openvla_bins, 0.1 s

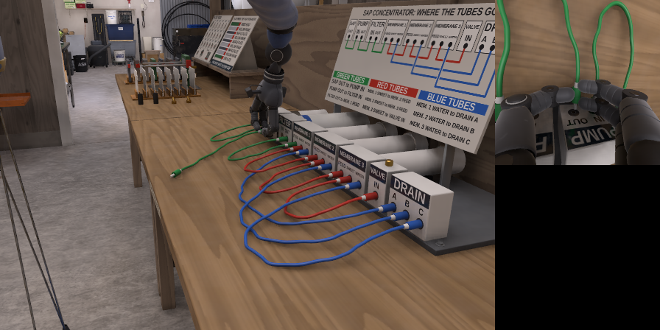R 48 -107 1402, -16 82 54, -36 -56 75, 4, tips 0 -16 159, 15 9 161, -15 12 160. Base. Camera 391, 0 -95 -32

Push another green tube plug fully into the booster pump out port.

130 127 128 128 128 128 0 128 128 128 128 128 128 128 128 128 128 128 128
